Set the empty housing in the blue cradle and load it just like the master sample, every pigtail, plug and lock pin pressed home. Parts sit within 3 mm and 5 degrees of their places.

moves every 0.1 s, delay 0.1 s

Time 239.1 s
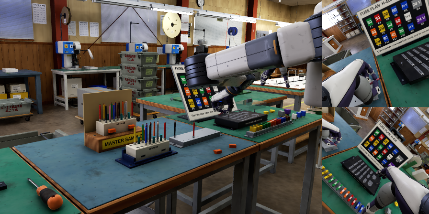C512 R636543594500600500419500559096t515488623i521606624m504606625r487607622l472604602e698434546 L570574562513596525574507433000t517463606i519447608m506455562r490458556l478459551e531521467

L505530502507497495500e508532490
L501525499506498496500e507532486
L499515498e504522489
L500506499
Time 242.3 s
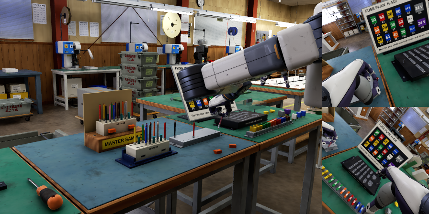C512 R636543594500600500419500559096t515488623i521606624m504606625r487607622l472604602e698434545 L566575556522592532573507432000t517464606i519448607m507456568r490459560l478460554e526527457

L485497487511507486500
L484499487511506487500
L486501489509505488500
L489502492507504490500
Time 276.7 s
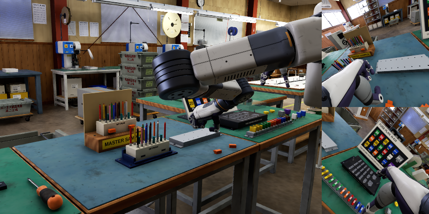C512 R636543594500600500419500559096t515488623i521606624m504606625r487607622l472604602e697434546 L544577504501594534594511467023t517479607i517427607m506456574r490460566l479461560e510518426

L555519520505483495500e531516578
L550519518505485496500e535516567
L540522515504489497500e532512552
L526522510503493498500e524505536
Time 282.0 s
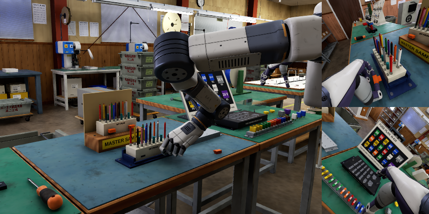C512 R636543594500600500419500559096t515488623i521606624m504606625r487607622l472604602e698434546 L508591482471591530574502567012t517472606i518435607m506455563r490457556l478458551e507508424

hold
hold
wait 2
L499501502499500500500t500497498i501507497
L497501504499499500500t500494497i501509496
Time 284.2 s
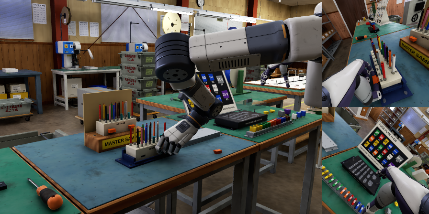C512 R636543594500600500419500559096t515488623i521606624m504606625r487607622l472604602e698434546 L505591485469591528570502571012t515472607i517435608m506455563r490457556l478458551e508509427

L499501500t500505502i500496500
Lt500505500i500496500
L501500499t500503500
L503500497t501500499m500501505r500502504l500502503
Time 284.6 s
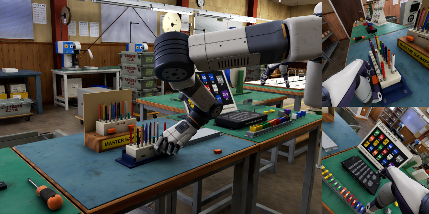C512 R636543594500600500419500559096t515488623i521606624m504606625r487607622l472604602e698434546 L504591485470591530573502568018t515476607i517431609m506455563r490457556l478458551e508508425

L505500493i500499499m500502507l500501503
L508500492i500500499m500502508r500502507l501502506
L509501493m500500506r500500504l501501503
L508501496m500499504r500500502
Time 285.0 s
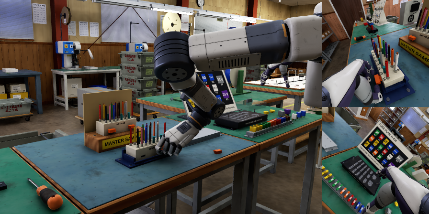C512 R636543594500600500419500559096t515488623i521606624m504606625r487607622l472604602e698434546 L507591483470591530573502568017t516476607i517430608m506458571r490459561l478460555e507508424

Lt501500500r500500502l500500502
hold
Lm500500501r500500502
Lt501495500i500505500r500501502l501501502
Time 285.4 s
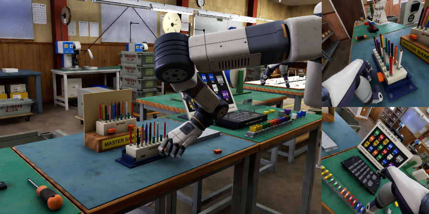C512 R636543594500600500419500559096t515488623i521606624m504606625r487607622l472604602e698434546 L508591482470591530573502568018t517476607i517430608m506456574r490459564l478460558e507509424

hold
Li500505500
Li501505500
Lt500499500i501505500
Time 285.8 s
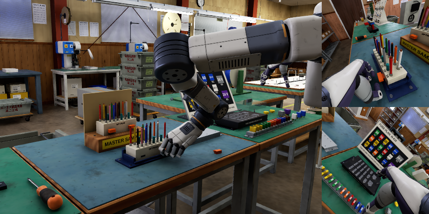C512 R636543594500600500419500559096t515488623i521606624m504606625r487607622l472604602e698434546 L508591482470591530573502568010t518471607i518436608m506457574r490460566l479461559e507509424

Lt500498500i501505500
Lt500497500i501505500
Lt500496500i500505500
Lt500496500i500505500
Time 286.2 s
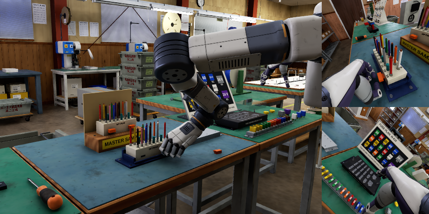C512 R636543594500600500419500559096t515488623i521606624m504606625r487607622l472604602e698434546 L508591482470591530573502568004t518468607i519442608m506457574r490460566l479461559e507509424

Lt500496500i500505500
Li501505500
Lt500497499
Lt500497499
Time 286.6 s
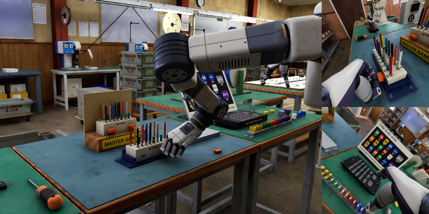C512 R636543594500600500419500559096t515488623i521606624m504606625r487607622l472604602e698434546 L508591482470591530573502568000t518464607i519448608m506457574r490460566l479461559e507509424

Lt500497500
L499500502t500496500
L496500505t500496500
L494500507t500498499i500501499
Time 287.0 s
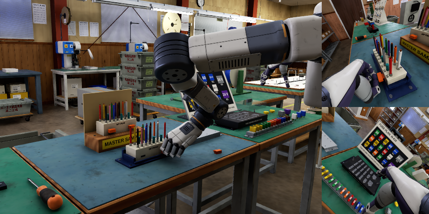C512 R636543594500600500419500559096t515488623i521606624m504606625r487607622l472604602e698434546 L508591483470591529573502568000t518460607i520448608m506457574r490460566l479461559e508509425

L493499507t500498498i500503498m500500499r500499499l500499499
L492498509t502491494i502510494m500500497r500499498l500499498
L490498510t503484489i504516489r500500497l500500497
L492499509t503480486i504518486m500500497r500500497l501500497
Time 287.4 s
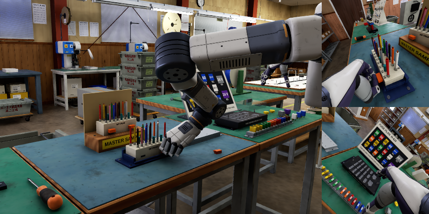C512 R636543594500600500419500559096t515488623i521606624m504606625r487607622l472604602e698434546 L507591484470591529573502568000t518460606i519450607m506457572r490459564l479460558e508509425

L493498509m500500497r500500497
L495498506m500500497r500500497l501499498
L499499502m500500497r500500497l500500498
L503500497m500500497l500500498
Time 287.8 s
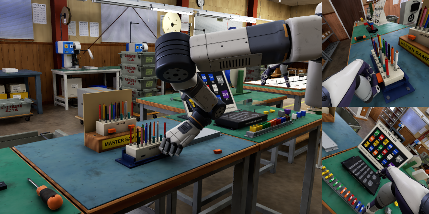C512 R636543594500600500419500559096t515488623i521606624m504606625r487607622l472604602e698434546 L507591484470591530573502568000t518459606i519450607m506456568r490460560l479460554e508509425

L509501491m500500497r500499497l500500498
L511501488t503480486m500500497l500499498
Lm500500497
L502500497m500499498r499499498l500499499
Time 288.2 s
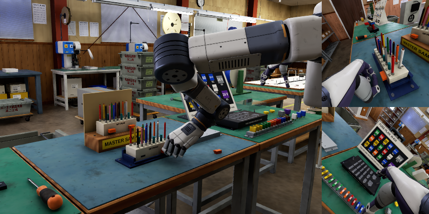C512 R636543594500600500419500559096t515488623i521606624m504606625r487607622l472604602e698434546 L510591481470591530573502568000t517459606i520450607m506456564r490459557l479460552e507509424

Lm500499498l500499499
Lm500499499r500499499
L502499501
L511498504500501500500t502490492i502508492m500500502r500500501l500500501
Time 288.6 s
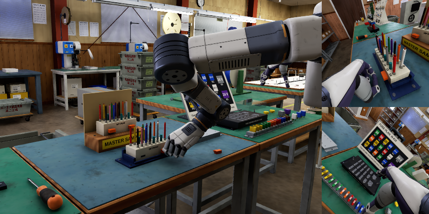C512 R636543594500600500419500559096t515488623i521606624m504606625r487607622l472604602e698434546 L510592481470591529573502568000t517459606i520450607m506455563r490458556l478459551e507509424

L523497509500503500500t500506499i499490499m500502507r500501506l500501503
L535497514499504501500t499520501i497477501m500501510l500501505
L544496518499505501500t499521502r500501504l500501504e510507536
L550495520499506501500t499515502i498485501m500500505r500500502e514499548
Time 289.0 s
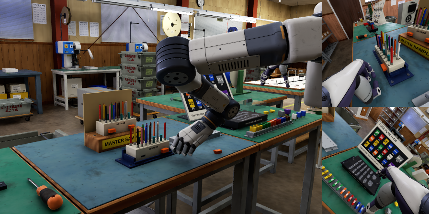C512 R635543594500600500419500559096t515488623i521606624m504606625r487607622l472604602e698434546 L522590485471591530576503565016t517474607i517431608m506457572r490459562l478460556e510512433

L552495520499506501500t500506500m500500502r500500502l500500502e518494554
L553495520499506501500r500500502e523494556
L550496519499506501500r500500502
L545499517499505500500i500501500r500500502l501500501
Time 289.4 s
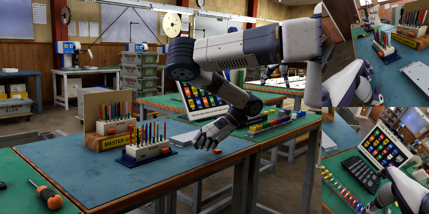C512 R636543594500600500419500559096t515488623i521606624m504606625r487607622l472604602e698434545 L542588493472590532581505558024t517480607i517426607m506457574r490459564l478460557e518510453

L536504514500504500500t500499499
L521509509t500499500
L509513503l500501501
L501510500
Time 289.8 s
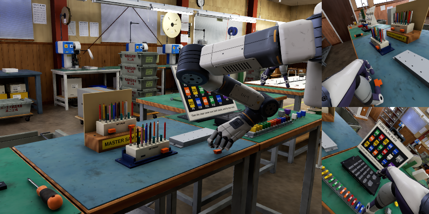C512 R636543594500600500419500559096t515488623i521606624m504606625r487607622l472604602e698434546 L552591497473590533583505555023t517479606i517427607m506457574r490459565l479460558e524515461

hold
hold
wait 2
L499504500
L499509500
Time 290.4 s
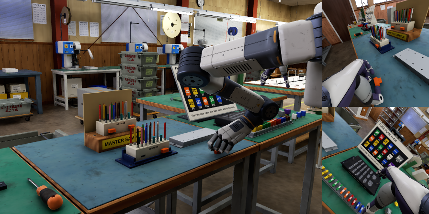C512 R636543594500600500419500559096t515488623i521606624m504606625r487607622l472604602e698434546 L552592497473590533583505555023t517479607i517427607m506457574r490459565l478461559e524516461

L499510500
L500508501
L500504500
hold
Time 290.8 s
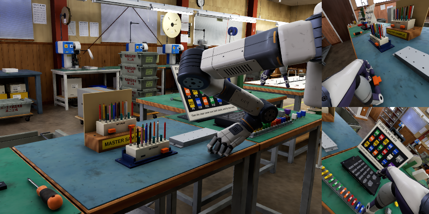C512 R636543594500600500419500559096t515488623i521606624m504606625r487607622l472604602e698434546 L552595497473590533583505555023t517479607i517427607m506457574r490459565l478461559e525518461

Lt500496500i500505500
hold
Li501505500
Lt500497500i501505500
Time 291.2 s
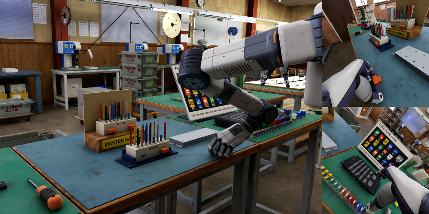C512 R636543594500600500419500559096t515488623i521606624m504606625r487607622l472604602e698434546 L552596497473590533583505555017t518476606i517432607m506457574r490459565l478461559e525518461

Li501505500
Li500505500
Li499500500
Lt499497499i500503498m500500499
Lt500492497i502507496m500500497r500500497l501500498
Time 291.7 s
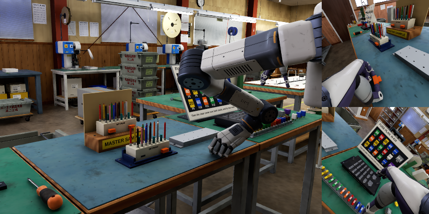C512 R636543594500600500419500559096t515488623i521606624m504606625r487607622l472604602e698434546 L552596497473590533583505555013t518474606i517435608m506457574r490459565l478461559e525518461

Lt500489496i502511495
Lt500494498i501508497m500500497r500500497l501499497
Lt499498499i500505499m500500497r500500497
Lt500498499i501505498m500500497l500500498
